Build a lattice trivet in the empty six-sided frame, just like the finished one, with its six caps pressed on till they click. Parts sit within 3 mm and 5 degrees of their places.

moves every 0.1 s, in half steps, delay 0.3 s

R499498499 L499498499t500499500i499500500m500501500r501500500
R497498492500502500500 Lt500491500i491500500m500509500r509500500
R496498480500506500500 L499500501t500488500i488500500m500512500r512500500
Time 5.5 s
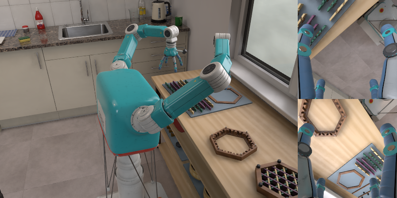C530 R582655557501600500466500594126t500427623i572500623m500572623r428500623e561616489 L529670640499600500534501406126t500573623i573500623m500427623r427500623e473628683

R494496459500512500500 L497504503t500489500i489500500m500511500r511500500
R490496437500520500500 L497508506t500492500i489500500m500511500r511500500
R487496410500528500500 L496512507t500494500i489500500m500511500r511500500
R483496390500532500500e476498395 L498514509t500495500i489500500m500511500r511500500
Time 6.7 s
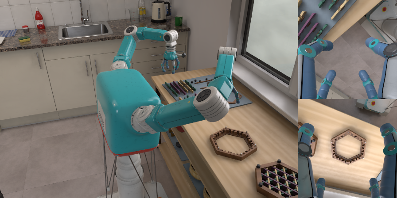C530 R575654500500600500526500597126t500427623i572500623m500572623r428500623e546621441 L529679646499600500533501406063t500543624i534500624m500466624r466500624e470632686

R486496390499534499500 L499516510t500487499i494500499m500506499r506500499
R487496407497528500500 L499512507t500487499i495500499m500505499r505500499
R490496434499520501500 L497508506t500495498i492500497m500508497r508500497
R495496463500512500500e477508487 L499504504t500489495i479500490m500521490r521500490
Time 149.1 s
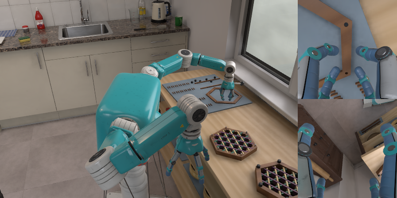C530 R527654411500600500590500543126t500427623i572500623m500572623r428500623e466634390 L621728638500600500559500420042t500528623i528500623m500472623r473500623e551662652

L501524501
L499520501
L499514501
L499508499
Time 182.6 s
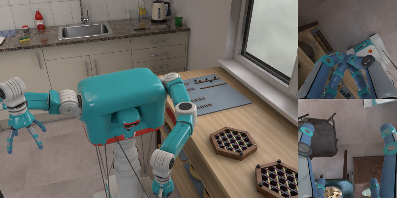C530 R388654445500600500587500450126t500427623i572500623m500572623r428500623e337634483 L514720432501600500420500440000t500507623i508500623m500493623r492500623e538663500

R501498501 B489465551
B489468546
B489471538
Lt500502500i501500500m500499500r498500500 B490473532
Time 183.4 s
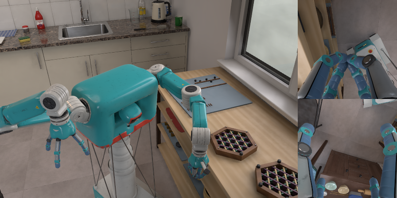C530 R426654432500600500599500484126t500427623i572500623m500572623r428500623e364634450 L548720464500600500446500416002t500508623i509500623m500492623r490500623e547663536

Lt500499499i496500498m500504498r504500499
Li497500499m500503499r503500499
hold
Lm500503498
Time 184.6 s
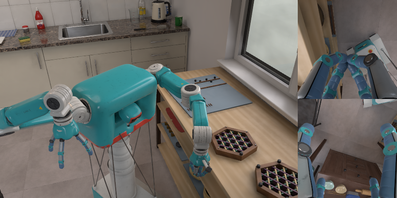C530 R426654432500600500599500484126t500427623i572500623m500572623r428500623e365635450 L548720465501600500446501416001t500508621i508500623m500493622r492500623e546663537

L500498503
L504496514500496500500t500501500i498500499m500502499r502500499
L508496526500492500500t500506501i505500500m500495500r495500500
L517498553500486500500t500512501i511500501m500488501r489500501
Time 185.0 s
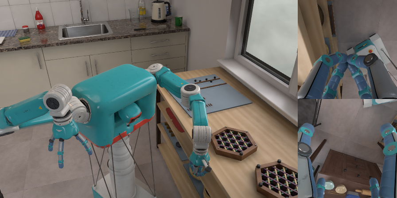C530 R426654432500600500599500484126t500427623i572500623m500572623r428500623e365634450 L548720465501600500446501416001t500508621i508500623m500493622r492500623e546663537

L524498578500480500500t500511501i512500501m500487501r488500501
L534498603500474500500
L536498619500468500500m500495500
L536498627501466501500i501500500r499500500
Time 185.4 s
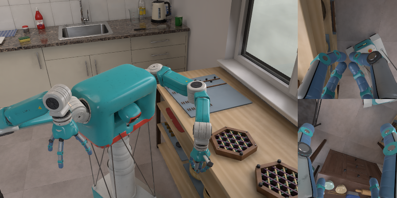C530 R426654432500600500599500484126t500427623i572500623m500572623r428500623e365634450 L552720479501600500457500410023t500519622i518500623m500483623r482500623e560662548

L536498630501466501500
L535498628501466501500t500499501
L534498630500466500500m500501501
L534500630500466500500t500499500
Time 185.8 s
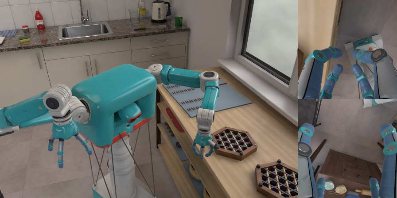C530 R426654432500600500599500484126t500427623i572500623m500572623r428500623e365634450 L560720506501600500481500402027t500520623i520500624m500480623r480500623e577659572

L531500630501466501500r501500500
L529498629501466501500m500501500
L528498630501466501500
L526498629501468501500
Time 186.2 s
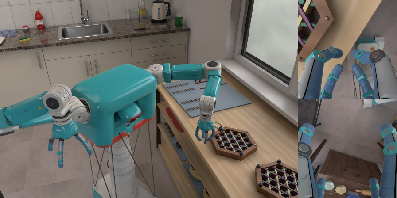C530 R426654432500600500599500484126t500427623i572500623m500572623r428500623e365634450 L567721534501600500507500400025t500519623i520500624m500480624r480500623e584657600

L525500630500466500500
L522500631500466500500
L522500633501466501500
L522498631501466501500
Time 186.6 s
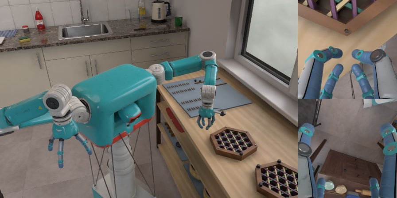C530 R426654432500600500599500484126t500427623i572500623m500572623r428500623e365634450 L573721562501600499532499405025t500519623i520500624m500481624r481500623e580653629

L521498629500466500500
L518500632500466500500
L517500634500468500500e400462574
L517498634500466500500
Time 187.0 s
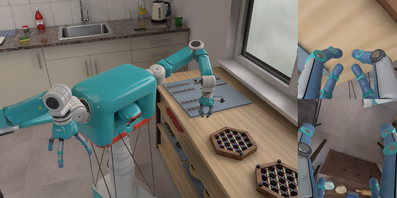C530 R426654432500600500599500484126t500427623i572500623m500572623r428500623e365634450 L578721591500600500556500417025t500519623i520500624m500481624r481500623e563644655

L515498632500466500500
L513500635503466500500
L513500635501466499500e421478525
L511500634500466500500e430488521
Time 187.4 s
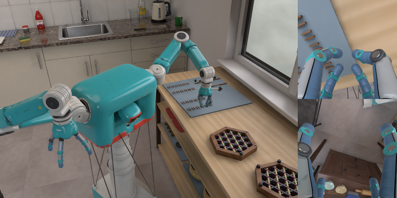C530 R426654432500600500599500484126t500427623i572500623m500572623r428500623e365634450 L581722620500600500575500434025t500519623i520500624m500481624r481500623e542636669

L508500634500466500500e444492514
L507500633500466500500e455494511
L507498633500466500500e468500509
L505498634501466501500e478506507
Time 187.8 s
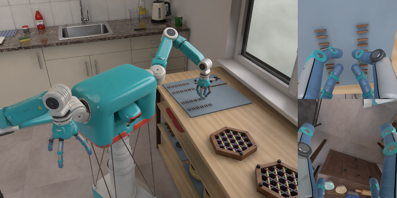C530 R426654433500600500599500484126t500427623i572500623m500572623r428500623e365635450 L583722649500600499589499455025t500519623i520500624m500481624r481500623e526633673

L503500634501468501500e493500502
L501500633500468500500e510494495
L500500635501466499500e522496493
L500500635503466500500
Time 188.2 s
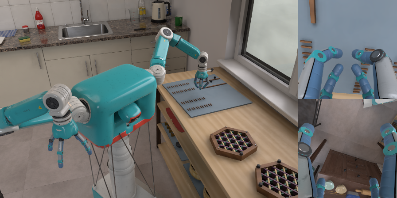C530 R426654432500600500599500484126t500427623i572500623m500572623r428500623e365635450 L584722678500600499598500479025t500519623i520500624m500481624r481500623e521633675

L500498632501468499500
L498498619500470500500
L495500595500476500500
L498508565503484500500
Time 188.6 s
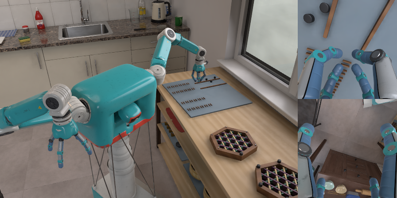C530 R426654432500600500599500484126t500427623i572500623m500572623r428500623e365635450 L584723704500600499600500501025t500519623i520500624m500481624r481500623e526636675

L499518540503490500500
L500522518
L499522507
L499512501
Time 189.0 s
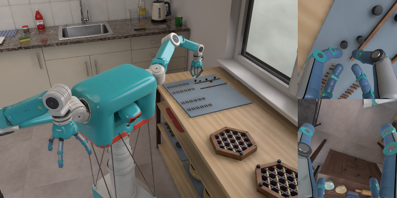C530 R426654432500600500599500484126t500427623i572500623m500572623r428500623e365635450 L583725719500600500599500515025t500519623i520500624m500481624r481500623e533643676

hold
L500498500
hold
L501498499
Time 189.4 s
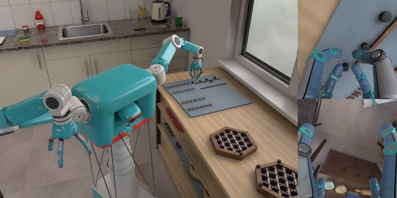C530 R426654433500600500599500484126t500427623i572500623m500572623r428500623e365634450 L583728720500600500599500515025t500519623i520500624m500481624r481500623e534645676

L508498497
L515498495
L528498490
L536498487e524514495
L533500487e517518496
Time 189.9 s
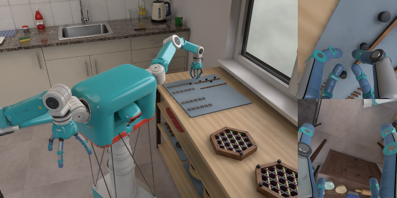C530 R426654432500600500599500484126t500427623i572500623m500572623r428500623e365634450 L585728719500600500599500515025t500519623i520500624m500481624r481500623e535646675

L521500492e507516501
L510498498
hold
hold
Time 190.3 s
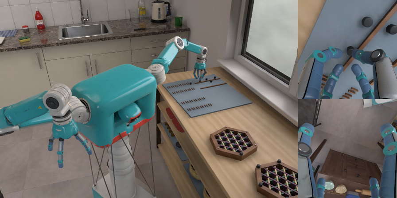C530 R426654432500600500599500484126t500427623i572500623m500572623r428500623e365635450 L591728717500600500599500515025t500519623i520500624m500481624r481500623e539649674

hold
hold
hold
L499500499
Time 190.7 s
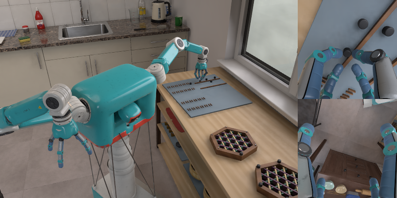C530 R426654432500600500599500484126t500427623i572500623m500572623r428500623e365634450 L592728717500600500599500515025t500519623i520500624m500481624r481500623e539649674

hold
hold
hold
L500502503499502499500e479530514
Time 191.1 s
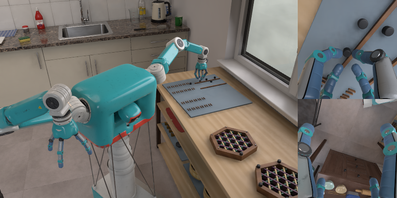C530 R426654432500600500599500484126t500427623i572500623m500572623r428500623e365634450 L592728717500600500599500515025t500519623i520500624m500481624r481500623e539649674

L499514507e469562523
L496526507500498500500e481556515
L499524504e497530503
L499514507e500524500
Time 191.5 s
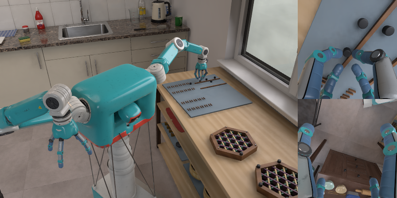C530 R426654432500600500599500484126t500427623i572500623m500572623r428500623e365634450 L592729717501600500599499514025t500519623i520500624m500481624r481500623e535655677

L498506514e503528500
L495504517e506522500
L495506514e503518500
L495510512e503518500
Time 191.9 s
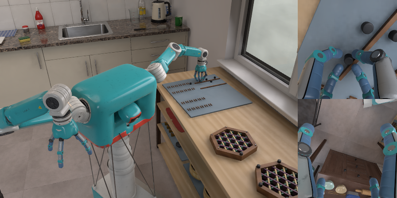C530 R426654432500600500599500484126t500427623i572500623m500572623r428500623e365634450 L592733718501600500599499515025t500519623i520500624m500481624r480500623e535662677

L499506507t500496500i494500499m500505499r504500500e506516497
L499502504m500506499r504500500
L501502501t500496500i494500499r505500500
L500500500t500496500i495500500m500505500r505500500
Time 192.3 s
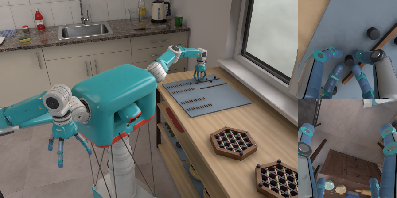C530 R426654433500600500599500484126t500427623i572500623m500572623r428500623e365635450 L591735721500600500599500515025t500519623i520500624m500481624r482500623e536665677

Lt500496500i496500500m500504500r505500500
Lt500496500i495500500m500504500r503500500
Lt500498499i497500498m500503498r503500498
Lt500495497i492500495m500508495r508500495
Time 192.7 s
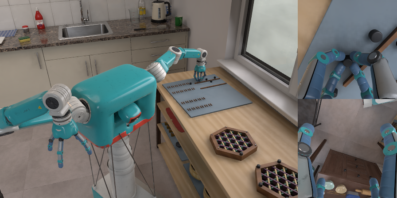C530 R426654432500600500599500484126t500427623i572500623m500572623r428500623e365635450 L591735721500600500599500515014t500514623i514500623m500487623r487500623e536666677

Lt500492495i487500493m500512493r513500493
L500496500i487500493m500512493r513500493
L500478500i488500494
L501458499m500511494
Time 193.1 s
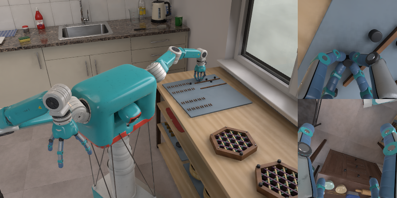C530 R426654433500600500599500484126t500427623i572500623m500572623r428500623e365635450 L591735721500600500599500515011t500513623i512500622m500488622r488500623e536666677

L502442486500504500500
L507438468500510500500
L513456441500516500500
L518480417500522500500
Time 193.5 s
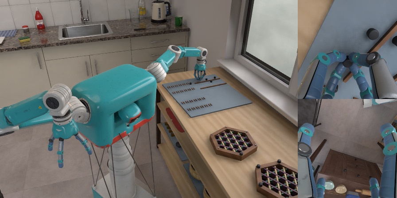C530 R426654433500600500599500484126t500427623i572500623m500572623r428500623e365635450 L591728720500600500599500514010t500512622i512500622m500489622r488500622e534661678

L524492393500528500500e483464501
L529494375500532500500e502450491
L529498367499534501500e518450484
L527500366499534501500e522470485
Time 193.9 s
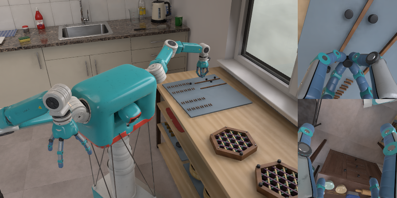C530 R426654433500600500599500484126t500427623i572500623m500572623r428500623e365634450 L595722707501600501600499501010t500512622i512500622m500489622r488500622e529652679

L527498368497534500500e524490489
L530498368499534499500e535496485
L529498370500534500500e544498481
L529498370499534501500e553498475
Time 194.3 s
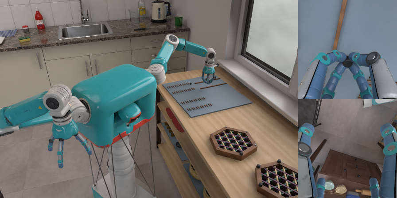C530 R426654432500600500599500484126t500427623i572500623m500572623r428500623e365634450 L602722674500600500596500472010t500512622i512500622m500489622r488500622e533645676

L530496368499534501500e561500469
L529496370500534500500
L529498367499534499500
L527498371499534499500
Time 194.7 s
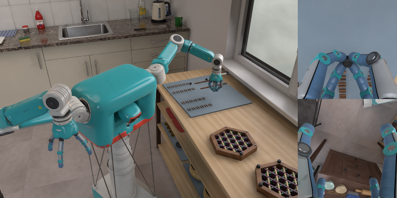C530 R426654432500600500599500484126t500427623i572500623m500572623r428500623e365634450 L608722646500600500586500449010t500512622i512500622m500489622r488500622e545644670

L527498371500534500500
L527496368500534500500
L529498370499534499500
L529496370499534499500
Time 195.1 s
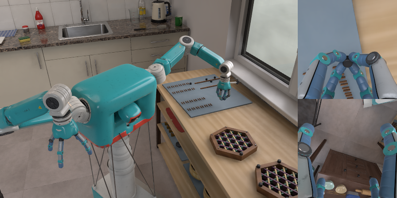C530 R426654432500600500599500484126t500427623i572500623m500572623r428500623e365634450 L614722620500600500572500430010t500512622i512500622m500489622r488500622e560644658

L527496371500534500500e560506401
L527498371500534500500e553506394
L529496370499534499500e545508387
L528496374499532499500t500492496m500510495
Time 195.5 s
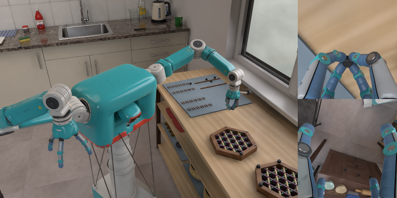C530 R426654432500600500599500484126t500427623i572500623m500572623r428500623e365635450 L621722588499600500549500413010t500512622i512500622m500489622r488500622e574646639

L524496387499530499500
L519498407499524499500
L514500437499516499500
L508500461500510500500
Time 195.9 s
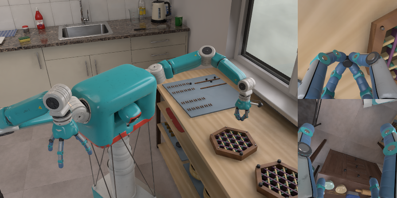C530 R426654432500600500599500484126t500427623i572500623m500572623r428500623e365635450 L627722561500600500526500403010t500512622i512500622m500489622r488500622e582648615

L503500484500506500500
L500500497
hold
hold
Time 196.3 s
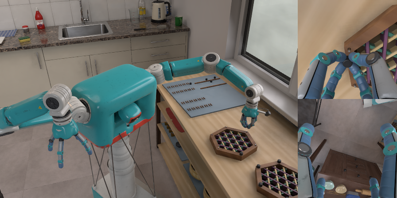C530 R426654432500600500599500484126t500427623i572500623m500572623r428500623e365635450 L629723551499600500517500402010t500512622i512500622m500489622r488500622e584651604

hold
L499512501
L497524503
L499524501
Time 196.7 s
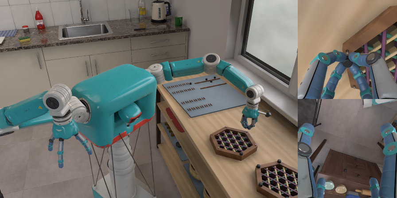C530 R426654432500600500599500484126t500427623i572500623m500572623r428500623e365635450 L629723551499600500517500401010t500512622i512500622m500489622r488500622e584651605

L500514500
L499506501
L499504501
L499504501
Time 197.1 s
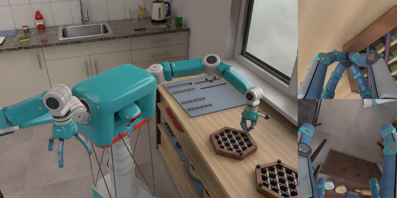C530 R426654432500600500599500484126t500427623i572500623m500572623r428500623e365635450 L629728551499600500517500401010t500512622i512500622m500489622r488500622e584654604

L500504500
L500502500
L499502501
L499502501
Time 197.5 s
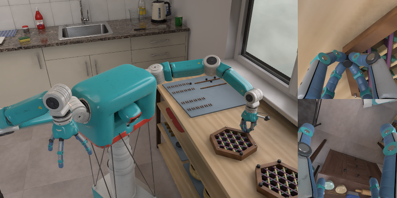C530 R426654432500600500599500484126t500427623i572500623m500572623r428500623e365635450 L629729551499600500517500401010t500512622i512500622m500489622r488500622e584654604

L499500501501500499500
hold
hold
Lt500494497i491500496m500507497r509500496
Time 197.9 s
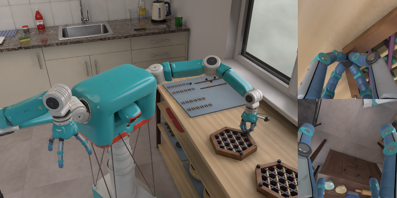C530 R426654432500600500599500484126t500427623i572500623m500572623r428500623e365635450 L629730551500600500517500401010t500512622i512500622m500489622r488500622e584655604

Lt500498499i497500499m500503499r503500499
Lt500501500i501500500m500499500r499500500
Lt500502500i502500500m500498500r498500500
Lt500503500i503500500m500497500r497500500
